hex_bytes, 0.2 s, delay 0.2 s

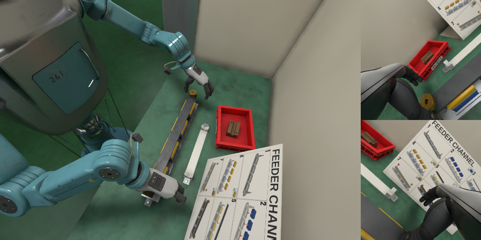R -31 536 99, -1 100 0, 93 1 -36, 84, tips 19 -4 124, 21 94 125, 4 94 125. L 88 536 503, 0 100 0, -93 0 35, 81, tips 15 1 124, 21 -94 125, 4 -94 125. Base. Camera 634, 2 83 56, 100 -3 0

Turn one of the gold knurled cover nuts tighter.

7487A58037FE7F07DF2F07EC80E7FD800800800800800800800800800800800800298800800800800800800800800800800800800
